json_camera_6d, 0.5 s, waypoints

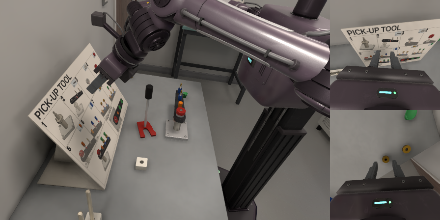R -180 -221 1090, -16 79 59, -82 -44 37, 42. L -176 -66 531, -70 46 55, 23 -57 78, 30. Base. Camera 584, 14 -77 -62
{"right": {"position": [-0.180, -0.221, 1.090], "rotation": [-0.557, 0.424, -0.714, -0.816, -0.441, 0.374], "gripper": 0.042}, "left": {"position": [-0.176, -0.066, 0.531], "rotation": [-0.675, -0.676, -0.295, 0.233, -0.575, 0.784], "gripper": 0.030}, "base": [0.000, 0.000, 0.000]}

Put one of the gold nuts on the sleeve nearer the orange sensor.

{"right": {"position": [-0.188, -0.189, 1.118], "rotation": [-0.516, 0.473, -0.714, -0.845, -0.420, 0.331], "gripper": 0.042}, "left": {"position": [-0.176, -0.065, 0.530], "rotation": [-0.674, -0.677, -0.296, 0.233, -0.575, 0.784], "gripper": 0.030}, "base": [0.000, 0.000, 0.000]}
